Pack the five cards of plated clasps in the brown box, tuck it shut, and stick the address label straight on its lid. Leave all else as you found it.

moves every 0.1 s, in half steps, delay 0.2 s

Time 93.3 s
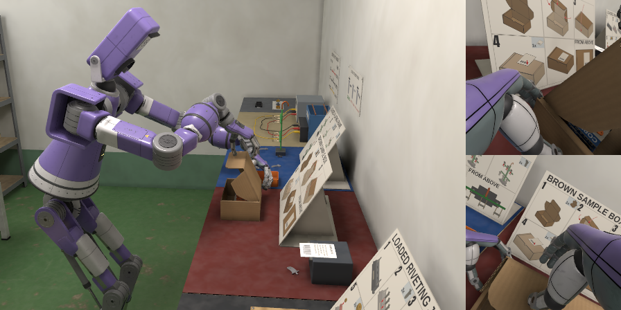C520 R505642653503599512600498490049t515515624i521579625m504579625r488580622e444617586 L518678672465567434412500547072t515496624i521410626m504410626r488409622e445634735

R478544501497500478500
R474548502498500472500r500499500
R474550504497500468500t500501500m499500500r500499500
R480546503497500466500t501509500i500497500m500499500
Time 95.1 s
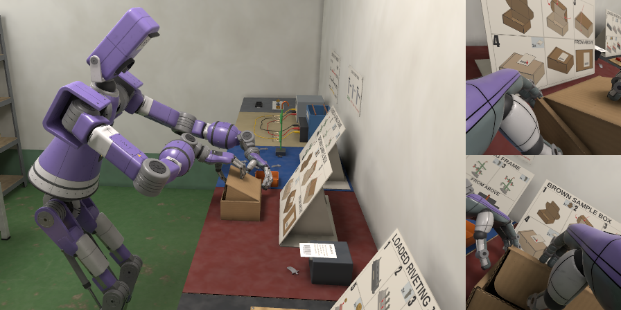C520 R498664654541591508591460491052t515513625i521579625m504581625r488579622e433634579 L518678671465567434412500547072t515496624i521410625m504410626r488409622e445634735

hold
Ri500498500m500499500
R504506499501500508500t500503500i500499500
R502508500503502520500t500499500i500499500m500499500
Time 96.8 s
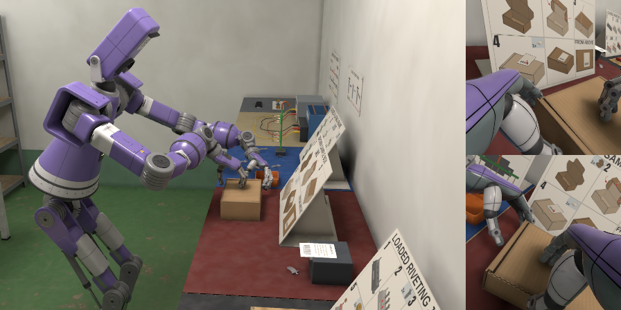C520 R496669654502599512600499490057t515511624i521581625m504585625r488581621e437631583 L519678671465567434412500547072t515496624i521410626m504410626r488409622e445634735

R493460481r500501500 L511472533503504495500t500496500i500504500m500505500r500505500
R484450460i500501500m499500500 L504454524511514490500t500496500i500504500m500505500r500505500
R478456451m500501500 L493444509516520487500t500496500i500504500m500505500r500505500e511460523
R481466456r500501500 L485444494520524485500t500496500i500505500m500505500r500505500
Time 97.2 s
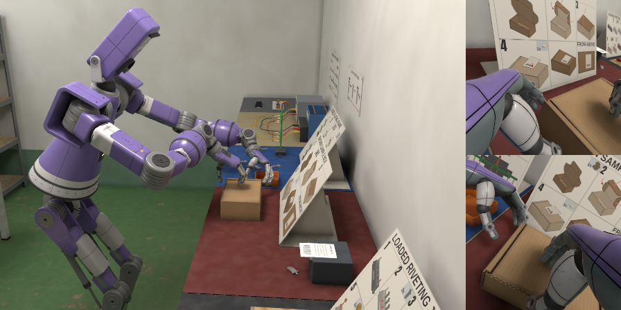C520 R494662650501599512600500490055t515511624i521581625m504581625r488582621e436628578 L520672677465570438414501551062t515492624i521414626m504416626r488415622e446630737

R488480472m500501500 L480448489520524485500t500496500i500505500m500506500r500505500
L480448487520524485500t500496500i500505500m500506500r500505500
L478448487520524485500t500496500i500505500m500506500r500505500
L480450487518524485500t500496500i500505500m500506500r500505500
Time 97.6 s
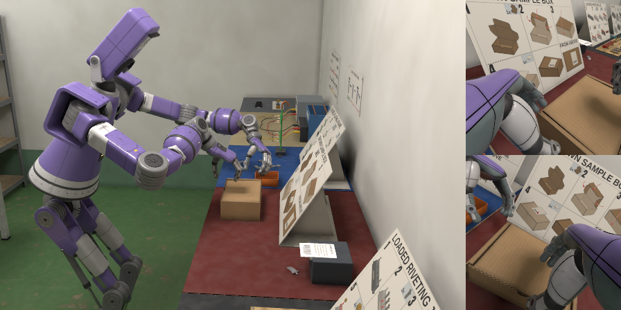C520 R491658643501599512600500490056t515511624i521582625m504582625r488583621e434626572 L517661676464582456424502565051t515487624i521420626m504423626r488421622e448622741

L482456489516520487500t500496500i500505500m500506500r500505500
R500500500 L486466490513516492500t500496500i500506500m500506500r500505500
L491478495507510495500t500495500i500506500m500506500r500505500
Lt500495500i500506500m500506500r500505500
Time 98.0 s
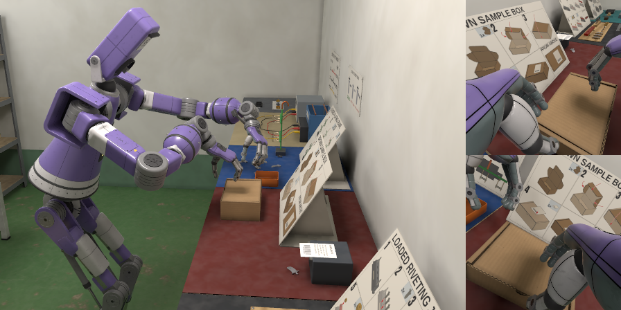C520 R491658643501599512600500490056t515511624i521582625m504582625r488583621e434626572 L513652674467590471435500576039t515483624i521427626m504430626r488428622e450617742

L500498500500502500500t500495500i500506500m500506500r500505500
Lt500495500i500506500m500506500r500505500
Lt500495500i500506500m500506500r500505500
Lt500495500i500506500m500506500r500505500
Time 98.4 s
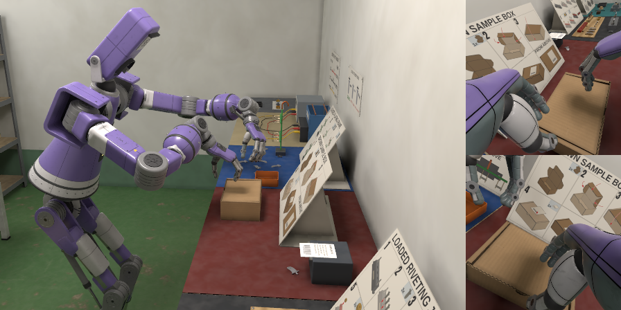C520 R491658643501599512600500490056t515511624i521582625m504582625r488583621e434626572 L512651674467591473437500577026t515477625i521434626m504437626r488434622e450616741

Lt500495500i500506500m500506500r500505500
Lt500494500i500506500m500506500r500505500
Lt500494500i500506500m500506500r500505500
Lt500494500i500506500m500505500r500505500
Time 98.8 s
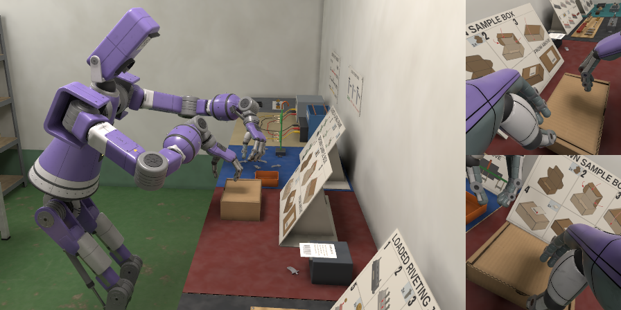C520 R491658643501599512600500490056t515511624i521582625m504582625r488583621e434626572 L512651674467591473437500577015t515472625i521440626m504444626r488439622e450616741

Lt500494500i500507500r500505500 B504496500
Lt500494499m500502499r500506500 B513489501
Lt500494499 B522482502
Lt500495500 B525480502
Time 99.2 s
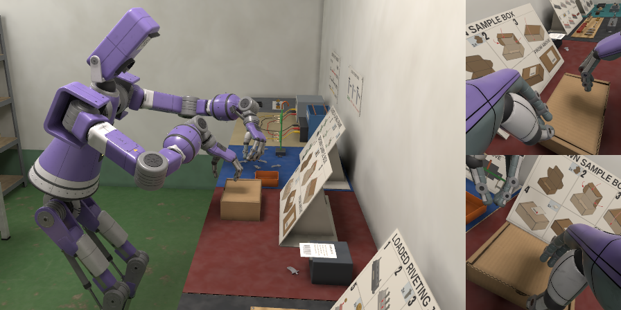C520 R492657642501599512600500490056t515511624i521582625m504582625r488583621e436626570 L514650672468591473436500577000t515464625i521449626m504450626r488446622e452616739

Lt500496500 B520484502
Lt500496500 B510492501
L493496507t500496499i500503499
Lt501494498i500505498m500501499
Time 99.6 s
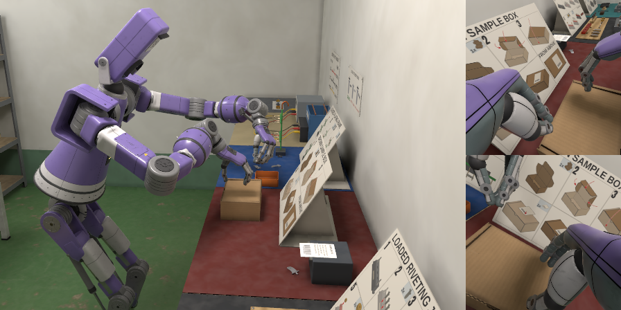C520 R501658634501599513600501491056t515511624i521582625m504582625r488583621e444626563 L523651664467591473436499577000t515460625i521449626m504450625r488449622e459616732

Lt500496499i500503499m500501500
Li500503499
hold
hold
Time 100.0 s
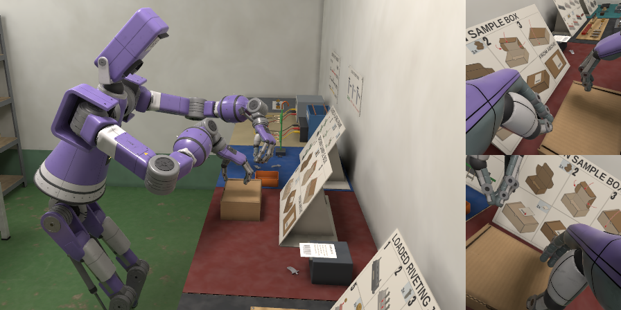C520 R500658635501599512600500491056t515511624i521582625m504582625r488583621e444626563 L522651665467591473436500577000t515459624i521449626m504450625r488449622e459616733

Li499503499
Lt501497499
hold
hold
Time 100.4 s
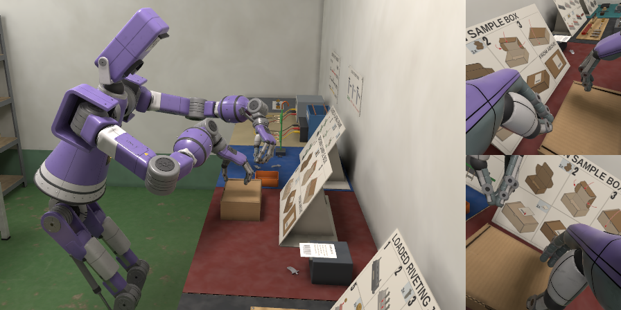C520 R500658635501599512600500491056t515511624i521582625m504582625r488583621e444626563 L521651665467591473436500577000t515459625i521449626m504450625r488449622e459616733

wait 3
Rt500499500i499503500m500498499
Rt500492501i498510501m500483491r500488497
Rt500484500i496517500m501467474r501469483
Rt500480499i495518499m502466457r502459459
Rt500484498i496514498m502479463r502471452
